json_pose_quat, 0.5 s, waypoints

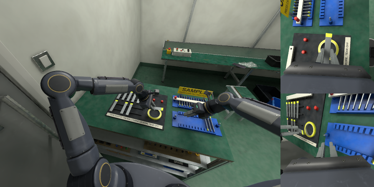R 471 -173 102, 13 54 -84, 26 -83 -49, 15. L 486 37 91, 17 -47 -87, -98 0 -19, 19. Base. Camera 52 19 635, 69 17 -70, 24 -97 0
{"right": {"position": [0.471, -0.173, 0.102], "rotation": [0.270, -0.952, -0.109, -0.097], "gripper": 0.015}, "left": {"position": [0.486, 0.037, 0.091], "rotation": [0.103, 0.666, -0.700, 0.236], "gripper": 0.019}, "base": [0.000, 0.000, 0.000]}

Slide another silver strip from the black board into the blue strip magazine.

{"right": {"position": [0.471, -0.114, 0.115], "rotation": [0.388, -0.907, -0.148, -0.072]}, "left": {"position": [0.492, -0.037, 0.095], "rotation": [0.085, 0.261, -0.889, 0.366], "gripper": 0.000}}
